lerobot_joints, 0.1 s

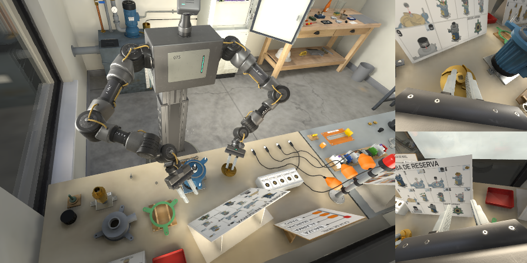R joints 72 39 -81 99 -36 -37 -79, 687 -169 259, 73 31 -62, 39 -92 0, 44. L joints 61 41 -119 103 19 -29 -109, 534 144 75, 63 -52 -57, -64 -77 0, 22. Torso joints 874. Base. Camera 985 -350 1082, -57 31 -76, 36 93 11
{"right_j1.pos": 71.5, "right_j2.pos": 39.3, "right_j3.pos": -81.5, "right_j4.pos": 99.1, "right_j5.pos": -35.8, "right_j6.pos": -36.8, "right_j7.pos": -79.4, "right_grip.pos": 40, "left_j1.pos": 61.3, "left_j2.pos": 40.9, "left_j3.pos": -119.3, "left_j4.pos": 103.0, "left_j5.pos": 19.0, "left_j6.pos": -28.9, "left_j7.pos": -109.0, "left_grip.pos": 20, "t1.pos": 873.6, "forward.pos": 0.0, "left.pos": 0.0, "turn_left.pos": 0.0}

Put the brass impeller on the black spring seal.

{"right_j1.pos": 71.5, "right_j2.pos": 39.3, "right_j3.pos": -81.5, "right_j4.pos": 99.1, "right_j5.pos": -35.8, "right_j6.pos": -36.8, "right_j7.pos": -79.4, "right_grip.pos": 40, "left_j1.pos": 66.0, "left_j2.pos": 38.9, "left_j3.pos": -116.8, "left_j4.pos": 108.4, "left_j5.pos": 13.0, "left_j6.pos": -37.3, "left_j7.pos": -103.6, "left_grip.pos": 0, "t1.pos": 873.6, "forward.pos": 0.0, "left.pos": 0.0, "turn_left.pos": 0.0}
